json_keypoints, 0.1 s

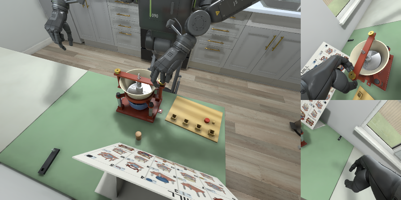R 413 -374 231, 0 0 -100, 100 -1 0, 16, tips 15 25 124, 15 69 125, 7 44 74, -10 40 66, -21 39 60. L 464 114 203, 0 0 -100, -81 59 1, 34, tips 15 -22 124, 24 -71 125, 6 -71 125, -10 -40 66, -21 -39 59. Base. Camera 866 191 562, -62 -19 -76, -32 95 3
{"right": {"points": [412.5, -374.4, 351.1, 394.9, -373.9, 231.0, 430.8, -374.2, 231.1], "thumb": [15.4, 25.1, 124.3], "index": [15.3, 68.7, 125.5], "middle": [6.5, 43.5, 74.0], "ring": [-10.0, 39.9, 65.9], "little": [-21.2, 38.7, 59.8]}, "left": {"points": [464.2, 113.4, 323.3, 441.9, 129.9, 203.4, 485.6, 97.9, 203.1], "thumb": [15.0, -21.8, 124.4], "index": [24.1, -70.8, 125.1], "middle": [6.5, -71.2, 125.1], "ring": [-9.6, -40.3, 65.5], "little": [-21.0, -39.4, 59.2]}, "base": [0.0, 0.0, 0.000]}

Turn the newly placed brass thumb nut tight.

{"right": {"points": [412.6, -374.0, 350.8, 395.0, -373.5, 230.8, 431.1, -373.9, 230.9], "thumb": [15.3, 25.3, 124.3], "index": [15.7, 68.5, 125.3], "middle": [6.5, 43.7, 73.5], "ring": [-10.0, 39.9, 65.8], "little": [-20.9, 38.6, 59.9]}, "left": {"points": [465.5, 113.6, 322.9, 439.5, 122.5, 203.0, 491.0, 105.2, 202.9], "thumb": [15.2, -21.7, 124.4], "index": [24.1, -70.5, 125.2], "middle": [6.0, -71.1, 125.2], "ring": [-9.7, -40.1, 64.9], "little": [-21.7, -39.1, 59.3]}}
